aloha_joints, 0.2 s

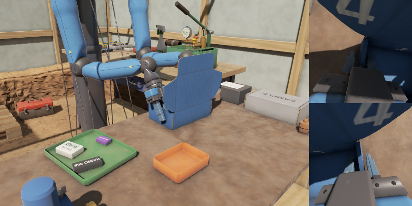R joints -24 2 99 -17 -75 34, 530 -81 41, 51 -8 -86, -15 -99 0, 32. L joints -8 3 98 0 -71 0, 565 146 41, 50 -8 -86, -14 -99 0, 32. Torso joints 727. Base. Camera 1081 -767 440, -62 70 -36, 75 66 0
[-0.141, 0.051, 1.713, 0.005, -1.231, -0.003, 0.34, -0.427, 0.032, 1.732, -0.297, -1.308, 0.589, 0.34, 0.727, 0.000, 0.000, 0.000]

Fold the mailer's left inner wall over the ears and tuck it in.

[-0.126, 0.072, 1.838, 0.025, -1.459, -0.046, 0.34, -0.408, 0.053, 1.863, -0.231, -1.533, 0.524, 0.34, 0.728, 0.000, 0.000, 0.001]
